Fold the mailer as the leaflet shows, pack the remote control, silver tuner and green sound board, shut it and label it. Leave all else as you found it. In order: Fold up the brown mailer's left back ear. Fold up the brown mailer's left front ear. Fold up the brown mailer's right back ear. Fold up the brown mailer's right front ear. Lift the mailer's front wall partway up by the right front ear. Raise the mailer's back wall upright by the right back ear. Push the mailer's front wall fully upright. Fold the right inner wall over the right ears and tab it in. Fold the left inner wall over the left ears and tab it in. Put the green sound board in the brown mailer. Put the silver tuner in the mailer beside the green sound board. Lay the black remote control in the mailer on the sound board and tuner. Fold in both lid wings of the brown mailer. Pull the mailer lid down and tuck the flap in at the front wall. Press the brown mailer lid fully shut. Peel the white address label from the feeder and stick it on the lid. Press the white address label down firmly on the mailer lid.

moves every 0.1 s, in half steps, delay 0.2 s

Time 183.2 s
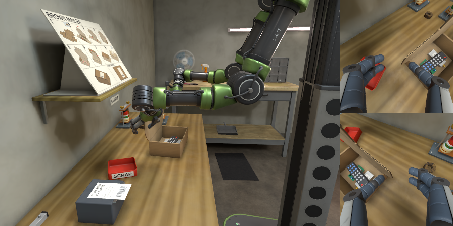C516 R492580560441574468452500588052t500465645i512534646m488534647e593529554 L471580470462574555582500557052t500535645i512466646m488466646e564530430

hold
R497506472 L508506529
R490512441 L516512557
R487518416 L525516583
R487516413500502500500 L527516584500498500500
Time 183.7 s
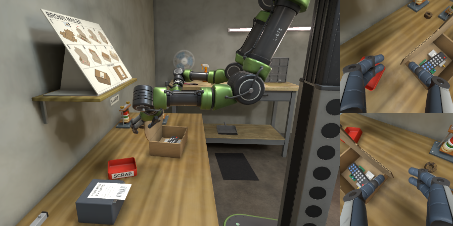C516 R491581557441574468452500588052t500465645i512534646m488534647e593529553 L472581474462574555582500557052t500535645i512466646m488466646e565530431

R493510434500518500500 L523510564500484500500
R498504458500534500500 L516506539502466501500
R503500481501548503500 L510500518502452501500
R506500490501552503500 L509500508502446501500
R510498492499554502500 L512498503500446500500
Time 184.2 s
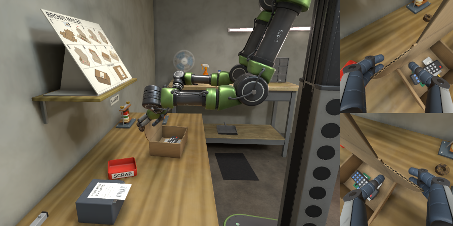C516 R489583545438575477465500594052t500465645i512534646m488534647e599532546 L475583486454574549573500569052t500535645i512466646m488466646e573533434

R513498491499554502500 L516498501500446500500
R514498490500554500500t500499500 L518498502502446501500m500501500
R515498488500552500500 L519498503502448501500
R516498486500552500500t500499501 L518498505502448501500t500500501
R515498484499550502500m500498500 L519498507499450502500m500502500
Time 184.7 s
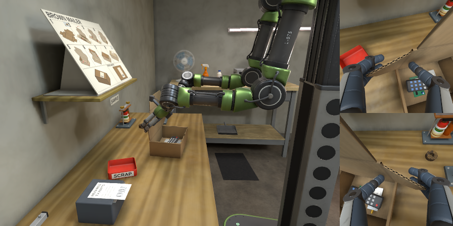C516 R491583544434575502502500600053t500465645i512534646m488536647e612536540 L477583486440575528542500591053t500535645i512466646m488464646e587536433

R516498482501542503500 L522498510499458502500t500501501m500503500
R517500480501532503500t500502500i500498500m500499500 L524498511501468503500t500498500i500503500m500501500
R521500478501522506500t500508498i500495499m500494499 L529500511501478506500t500493499i500505500m500506500
R524502477502514508500t500516496i500488498m500487498 L531500510502486508500t500484496i500512498m500512498
R526502474504508509500t500525492i500481496m500478495 L535502513501494510500t500476492i500518496m500521496
